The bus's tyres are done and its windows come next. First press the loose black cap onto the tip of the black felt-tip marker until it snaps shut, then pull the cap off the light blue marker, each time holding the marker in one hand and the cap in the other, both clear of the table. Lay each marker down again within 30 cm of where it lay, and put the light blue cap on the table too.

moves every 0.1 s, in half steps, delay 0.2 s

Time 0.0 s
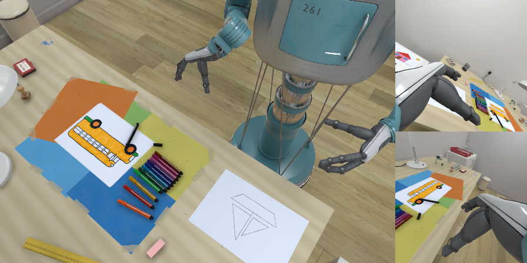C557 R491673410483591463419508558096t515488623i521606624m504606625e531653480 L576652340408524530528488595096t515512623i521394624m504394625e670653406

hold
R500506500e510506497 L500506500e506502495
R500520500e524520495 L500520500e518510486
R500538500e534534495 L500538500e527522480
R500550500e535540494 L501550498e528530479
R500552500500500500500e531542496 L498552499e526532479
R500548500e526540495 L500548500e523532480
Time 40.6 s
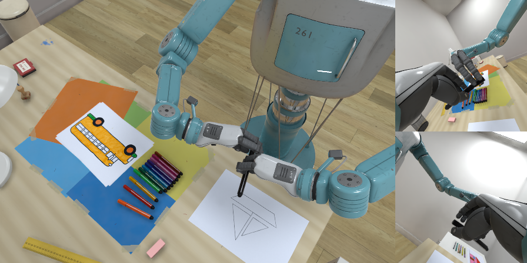C557 R529653336570571492563434461025t516527624i521567626m505567625e482643417 L527656325461584537586548480006t515464624i521443625m504443625e625629336

hold
R502500501502500504500
R503502502504500505500t500503500i500496500m500497500
Rt500505500i500493500m500495500
hold
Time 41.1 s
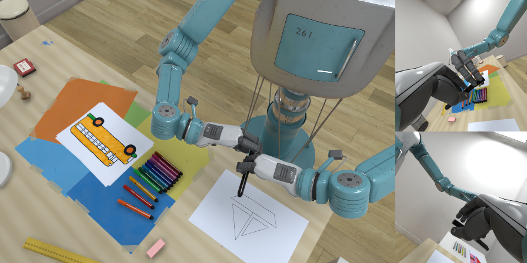C557 R529654336568572492564435460025t516527624i521567626m505567625e482643417 L527656325461584537586548481006t515464624i521443625m504443625e625629336

Rt499504500i500493499m500495500
Rt499504500i500493499m500495500
Rt500504500i500494500m500495500
Rt500499500i500499500m500495500
Rt500501500i500499500m500499500
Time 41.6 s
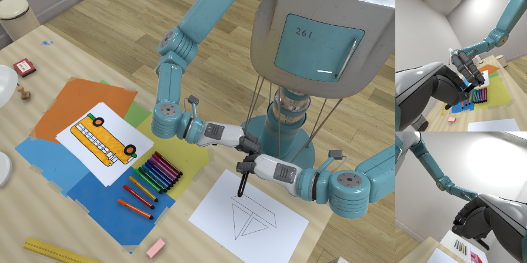C557 R529654337568573493565436460011t515532624i521557625m505559626e482643417 L527656325461584537586548481006t515464624i521443625m504443625e625629336

Rt501509497i499494497m500498498
Rt502517495i499490496m500497498
Rt502521493i499487495m500494497
hold
Ri499487495m500494497
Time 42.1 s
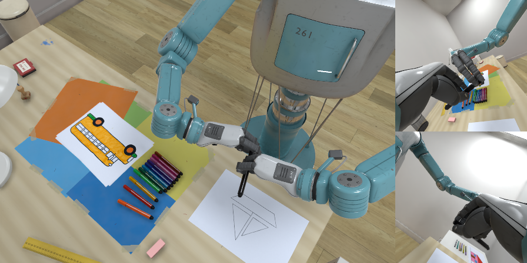C557 R529654337568573493565436460008t515534624i521556625m505558625e482643417 L527656325461584537586548481006t515464624i521443625m504443625e625629336

hold
hold
R500500497t503527488i499481491m500491496 L502500501t503472487i499518492m500509496
R498500496t504531486i499479490m500490496 L502500504t504468485i499520491m501510496
R498502493t504531485i499478489m500489495 L502500507t504468484i499521490m501510495
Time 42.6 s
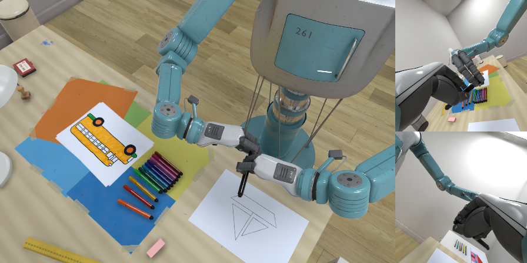C557 R529654337568573493565436460007t515535624i521556625m504557625e482643417 L527656325461584537586548481006t515464624i521443625m504443625e625629336

R498502493 L502498507
R496502492 L503498510
R492502491 L503498510500502500500
hold
R493500492t501530486i499477489
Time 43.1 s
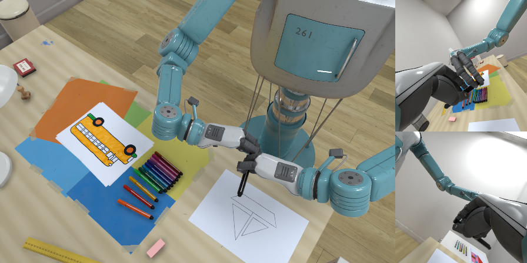C557 R530654336568573494565435460005t517536624i520556625m503556625e482643415 L527656325461585536586548481005t514463624i522444625m504442625e627630336

hold
L503498510
R492500494
Rt500530486
Lt507468484m501512494
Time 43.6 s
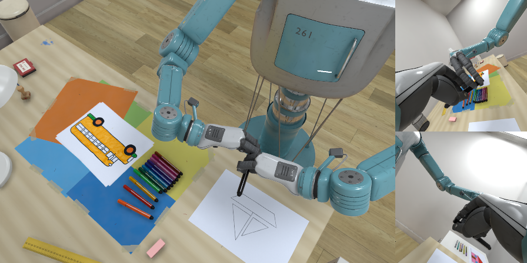C557 R530654336568573494565435460005t517536624i521556625m503557625e482643415 L527656325461585536586548481005t514462624i522444625m504442625e627630336

R490500493500504503500 L502500511
Rt500531485i498476488
R489500492 L502500514
hold
R490500490 L503498512503504500500
Rt503532485i498477489 L503498512t505468484i497523489m500512495
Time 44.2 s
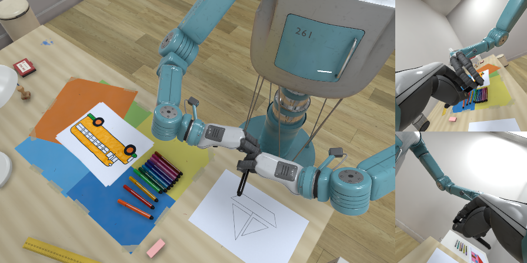C557 R529654336568573494565436460005t517536624i521556625m503557625e482643415 L527656325461585536586548481005t514462624i522443625m505442625e627630336

hold
hold
R490500493500502500500t502529487i498478490 L502500511501502498500t506471486i498521490m500511495
R491500496501502498500t501526488i499480491m501491496 L501500508502500497500t505473487i498519491m500510495
R492500497501500498500t501525489i498481491 L499500504t505474489i499518492
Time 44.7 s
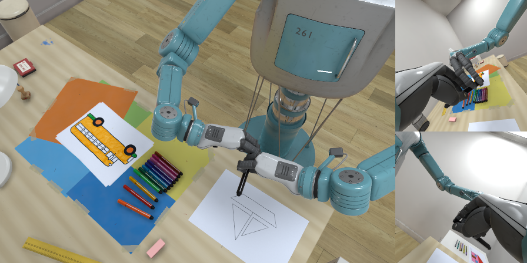C557 R529654336568573494565436460005t518537624i521557626m503557625e482643415 L527656325461585536586548481005t513462624i521444625m504442625e627630336

R494500498503498500500t501524490i498482492m501492496 L499500502502500497500t505475489m501509496
R496500499503498500500t502523490 L500500500502498497500t505476490i501518493
R494500501502500497500 L500500500502498497500i497516493
R496500502502498497500t501522491i501482493 L500500497501498498500t503476490m501508496
R499500502i501483493 L498502496501496498500
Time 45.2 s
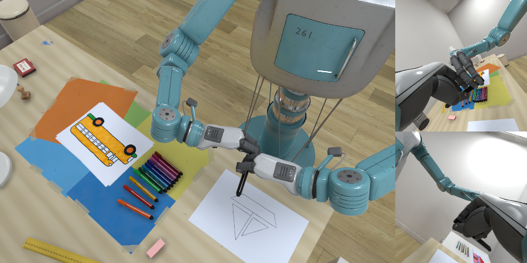C557 R529654336569572496565435460006t517536624i519557626m503557625e483642414 L527656325462585537587546484005t514463624i523444626m504442625e626629336

R502500501503498500500
L501500496
hold
Rt504522491i498484493m501493497
L500500497t501476490m500507497
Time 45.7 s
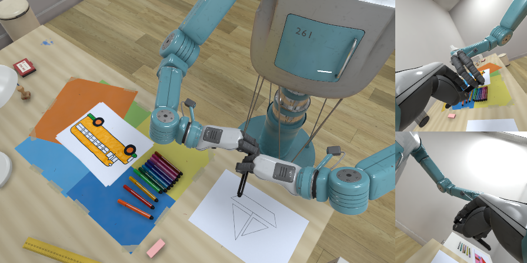C557 R529654336570571498565435460006t515536624i522556626m503557625e483642414 L527656325462585537588545485005t515463624i522444625m505443625e626629336

Rt504521492i499485494 Lt500488496i499508497m500504499
Rt504520492 Lt501500500i500500501m500501500
R500500503t503519493i500486494m500494497 Lt500501500i500499500m500499500
Lt500501500i500498500m500498500
Rt503518493 Lt499501499i500498499m500497499
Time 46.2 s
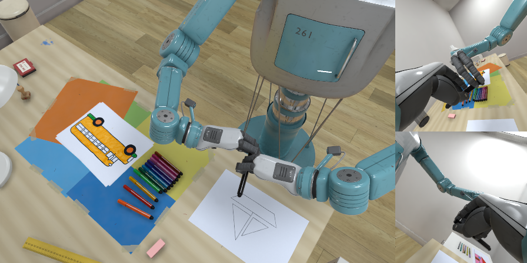C557 R529654336570571498565435460006t516536624i522556626m504557625e483642414 L527656325462585537588545485008t515465625i522443626m505442625e626629336

Ri499487495 Lt499502499i500497499m500497499
Lt500508500i500492500m500492500
Lt500510500i500490500m500491500
Lt500508500
Lt500504500m500497500
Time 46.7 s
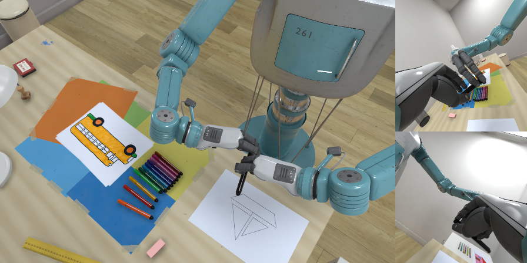C557 R529654337570571499565435460006t518536624i521557626m503557625e483642414 L527656324462585537588545486019t515470624i522437625m505436625e626629336

hold
hold
Rm501495499 L505492496t500502500i499498500m499498500
L511476488
L520464487499498504500
L528464493497496510500i500499500
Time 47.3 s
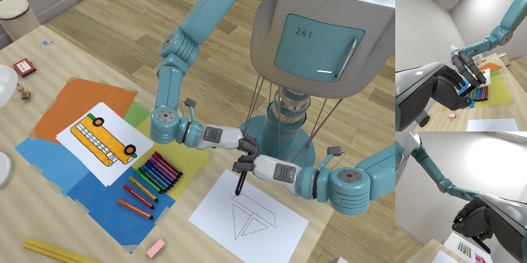C557 R529654337570571499565435460006t518536624i521557626m504557625e483642414 L527655324462585537588545486032t515477624i521430625m504430625e627628335

L533478502494494518500
L533494512492490527500e570536510
R494502505500502500500 L530506520492488531500
R482510517500506503500e484500525 L529514524488488533500
R470518527502512507500e472502547 L526516525488486533500
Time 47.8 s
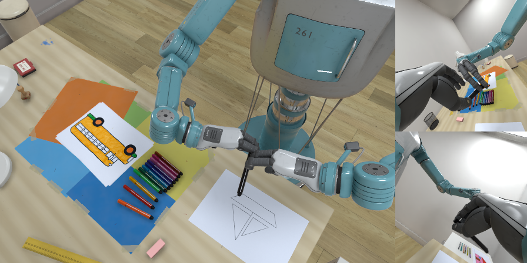C557 R529654337570571498565435460006t518536624i521557626m504557626e483642414 L534649324447580530581558488034t515478624i521429625m504429625e642635337

R462526534503520512500e465504566 L525518526488486533500
R457532540504526515500 L522522527486488532500
R452538544504530518500 L518524529483488532500
R452540544507532518500 L518524529483488532500
R452542544508534519500t503517494m500494497 L517524528483486532500
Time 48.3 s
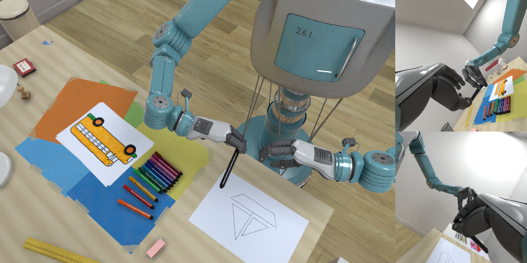C557 R519660344562578489563442448006t518536624i521557626m504557626e474643432 L540653330424563513562577488034t515478624i521429625m504429625e655651351

R452544544510532517500 L515526526483486532500
R450544543510532517500 L514526528482486531500
R451544541511532516500 L511528528481488528500
R454544541514532515500 L508528526480488527500
R454546541514532515500 L502528524482488524500
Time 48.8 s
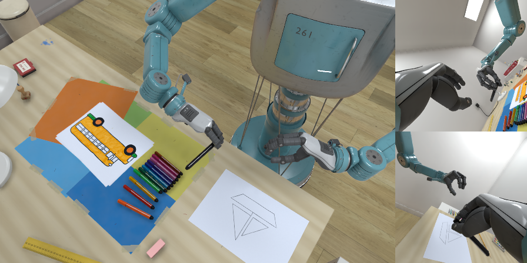C557 R506672355544588480552457427006t519536624i521557626m504556625e468638453 L543658337408539494540590481034t515478624i521429625m504429625e653667375

R453548539514532515500e484456548 L492528521486490519500
R453548539515532514500 L488522516492494511500
R454548538516534512500 L492510507496498505500
R457548537517534510500
R457550537517532510500
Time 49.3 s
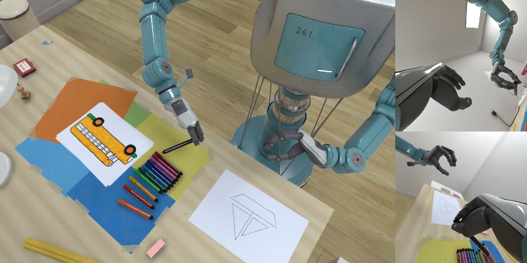C557 R493685366526595481532473409006t519536624i521557626m504556625e464628465 L542664342404522482526592472034t515478624i521429625m504429625e646671388

R455552536518532509500
R456554535518532509500
R459554531517532508500
R464554528518532506500
R470554523516526505500t501518493i499487495m500496498
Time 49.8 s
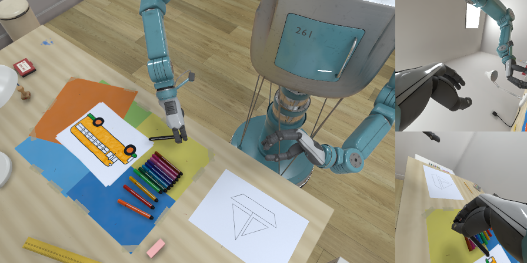C557 R481699375513599491506490401006t519536624i521557626m504556625e465626470 L542664342404522483526592472034t515478624i521429625m504429625e646671388

R478550516510518503500
R488544509506510502500
R495534504
R499520502
R500508500
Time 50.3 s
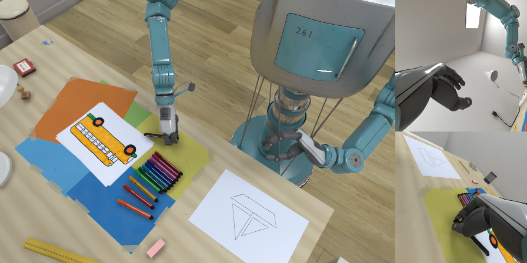C557 R475711380510600499488500401006t519536624i522557626m504556625e468633470 L542664342404522483526592472034t515478624i521429625m504429625e646671388

hold
hold
hold
Rt500509497i499493498m500498499
R498502499t499500500i500499500m500499500
Rt500499500i500501500m500501500
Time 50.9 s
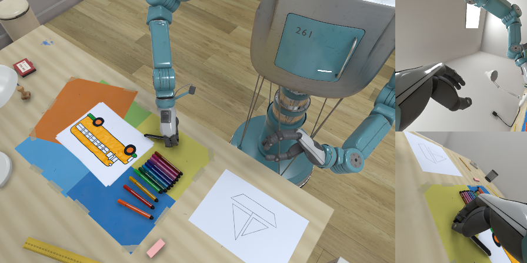C557 R475713380509600499489500401006t519536624i522557626m504556625e468634470 L542664342404522483526592472034t515478624i521429625m504429625e646671388

Rt500499500i500501500m500502500
Rt500499499i500502499m500503500
Rt500498499i500503499m500504500
Rt499491500i500511499m500512500
Rt498492501i500509500m500513501
